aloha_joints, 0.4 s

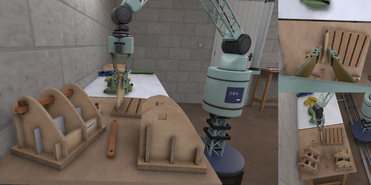R joints 66 47 89 0 44 121, 374 -793 128, 0 0 -100, 13 99 0, 21. Torso joints 157. Camera 1235 -729 338, -96 4 -28, 3 100 4
[1.161, 0.823, 1.551, -0.002, 0.772, 2.108, 0.12, 0.157]

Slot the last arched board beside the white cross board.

[1.161, 0.823, 1.551, -0.002, 0.771, 2.108, 0.00, 0.157]
